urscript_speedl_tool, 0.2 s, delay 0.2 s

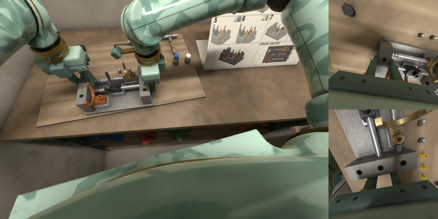R -44 363 262, -1 100 1, -15 -1 99, 32. L -273 340 253, 0 100 0, 99 0 15, 30. Base. Camera 1252, 0 91 41, 100 0 0

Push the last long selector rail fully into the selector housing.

speedl(in_tool([-0.006, 0.016, -0.161, 0.00, 0.00, 0.00]), a=5) # right
rq_move(180) # right
speedl(in_tool([0.000, 0.000, 0.000, 0.00, 0.00, 0.00]), a=5) # left
rq_move(210) # left
set_base([0.000, 0.000, 0.00])
